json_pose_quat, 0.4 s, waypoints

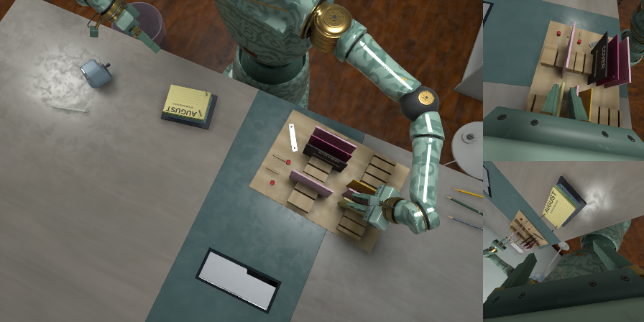R 415 -189 985, -12 62 -77, -28 -77 -57, 110. L 438 569 883, 6 -61 -79, -99 -10 1, 19. Base. Camera 765 429 1991, -20 -17 -96, -59 81 -2
{"right": {"position": [0.415, -0.189, 0.985], "rotation": [0.321, -0.934, 0.115, 0.106], "gripper": 0.110}, "left": {"position": [0.438, 0.569, 0.883], "rotation": [0.219, 0.703, -0.633, 0.237], "gripper": 0.019}, "base": [0.000, 0.000, 0.000]}

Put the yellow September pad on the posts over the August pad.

{"right": {"position": [0.415, -0.189, 0.986]}, "left": {"position": [0.439, 0.568, 0.840], "rotation": [0.219, 0.704, -0.633, 0.237]}}
